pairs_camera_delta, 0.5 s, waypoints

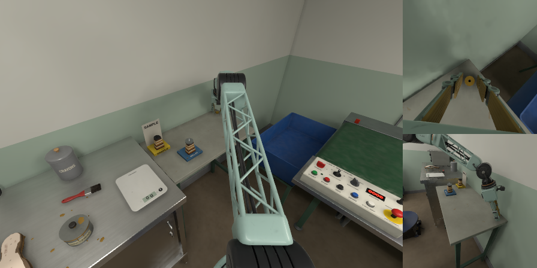R 140 -207 1517, 3 42 91, 100 4 -5, 46. Camera 779, 0 -80 -60

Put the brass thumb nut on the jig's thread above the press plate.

position x=+0 y=+0 z=+0 grip=-25
